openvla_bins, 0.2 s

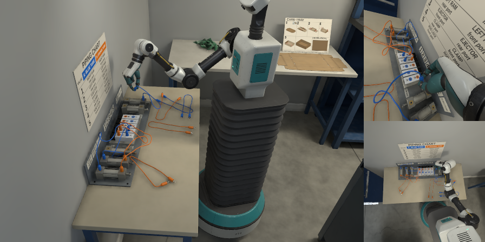R -255 -181 1501, 10 83 54, -73 43 -52, 2, tips 17 35 124, 16 58 125, 7 45 63, -10 43 56, -22 42 51. Base. Camera 1864, 2 -79 -61

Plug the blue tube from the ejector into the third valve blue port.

126 147 121 106 148 119 0 127 126 128 128 128 128 128 128 128 128 128 128 128 128 128 128 128 128
